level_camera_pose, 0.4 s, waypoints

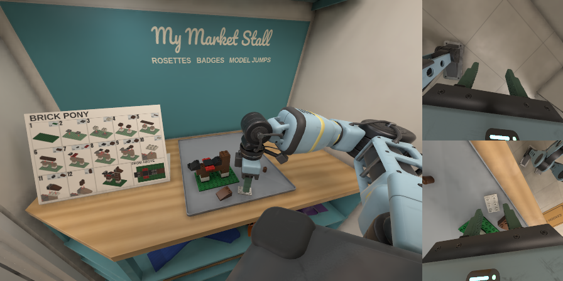R 120 373 341, 1 100 1, -17 1 -99, 45. L -92 1026 -413, 23 95 -22, -71 0 -70, 60. Base. Head -45 31. Camera 1286, 0 52 86, 100 0 0
R530593335501600501483501401045 L477756147523595478429500430060 B500500500 E500500

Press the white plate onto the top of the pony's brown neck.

R530602335501600501482501402041
